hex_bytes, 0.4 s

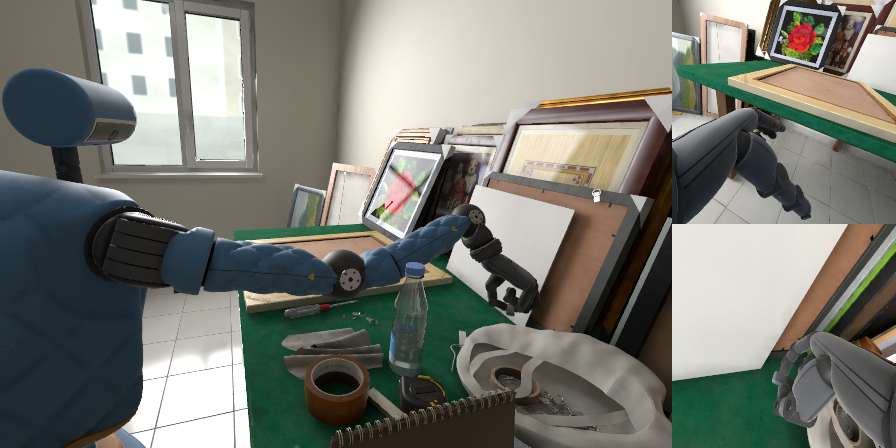R 391 354 623, 4 100 -1, 83 -4 -56, 4, tips 17 31 107, 25 57 109, 6 45 64, -14 43 57. L -395 423 866, 64 67 -37, -52 3 -86, 96, tips 17 13 122, 29 -106 123, 6 -107 125, -18 -107 121. Camera 403, 1 26 96, 100 -4 0

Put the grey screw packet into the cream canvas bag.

82A6C3711794870766FFF800800800800800800800800800800800800801800801800800800000800800800800800800800800800800800800
